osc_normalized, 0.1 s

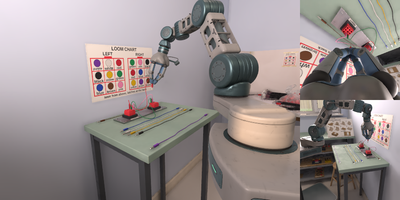R 423 -473 1028, 32 10 -94, 45 86 25, 0, tips 0 -7 160, 8 0 160, 0 11 161, -12 0 161. Base. Camera 239 434 1120, 22 -95 -22, -98 -22 -4

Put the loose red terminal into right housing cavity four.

[0.003, 0.000, -0.004, 0.000, 0.000, 0.000, 1.00, 0.000, 0.000, 0.000, 0.000, 0.000, 0.000, 0.000, 0.000, 0.000, 0.000, 0.000, 0.000, 0.000, 0.000, 0.000]
